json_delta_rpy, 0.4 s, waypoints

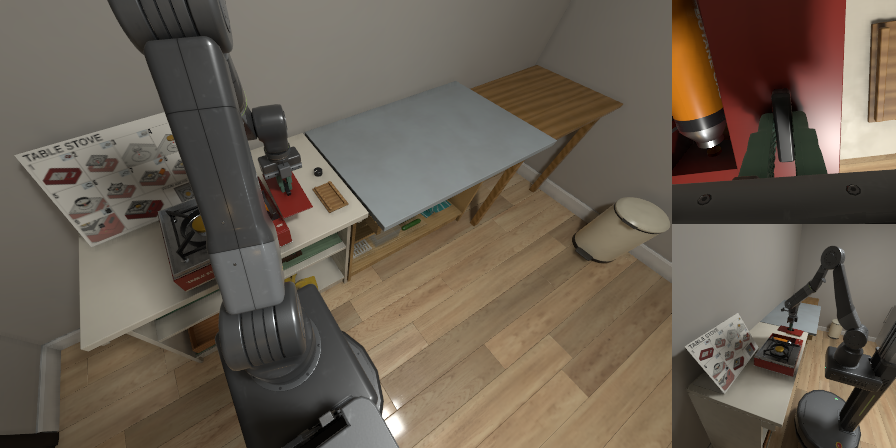R 477 -195 126, 0 0 -100, -5 -100 0, 13. Base. Camera -106 -38 732, 51 -29 -81, -50 -86 0

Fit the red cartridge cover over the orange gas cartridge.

{"arm": {"position": {"x": 27.3, "y": 81.6, "z": 0.9}, "rotation": {"roll": 0.1, "pitch": 0.1, "yaw": -1.0}, "grip": 0.00}, "base": {"forward": 0.0, "left": 0.2, "turn_left": 0.0}}
